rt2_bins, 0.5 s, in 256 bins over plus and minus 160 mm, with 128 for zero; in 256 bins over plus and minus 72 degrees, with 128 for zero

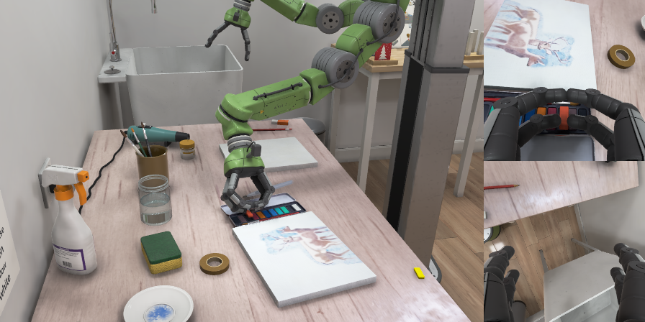R 559 -171 244, 31 10 -95, 95 -8 31, 126, tips 18 -74 147, 18 74 147, -18 74 147, -18 -74 147. L 471 596 33, -18 66 -73, 91 39 13, 0, tips 18 8 130, 18 -5 130, -18 -11 131, -18 12 131. Base. Camera 474 1520 592, 2 -91 -42, -100 -2 0

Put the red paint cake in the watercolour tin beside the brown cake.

0 128 128 128 128 128 128 0 128 128 128 128 128 128 128 128 128 128 128 128 128 128 121 128 128 128 255 128 128 128 128 128 128 128 128 128 128 128 128 128 128 128
